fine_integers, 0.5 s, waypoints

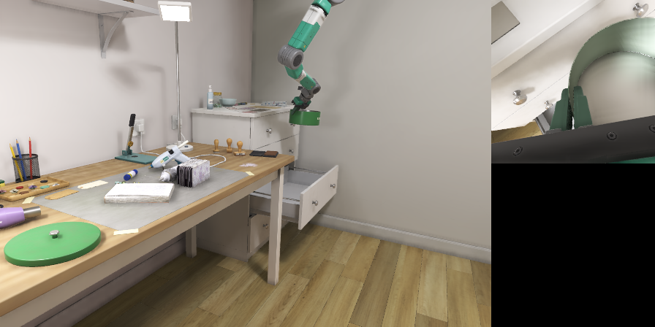R 279 250 941, 32 58 -75, 87 -49 -1, 5. Base. Camera -1799 -411 1143, 88 42 -24, 43 -90 2
27882,25035,94070,-22789,-13330,-8578,471,0,0,0

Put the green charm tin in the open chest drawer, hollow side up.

27859,24989,81948,-22811,-13405,-8678,0,0,0,0
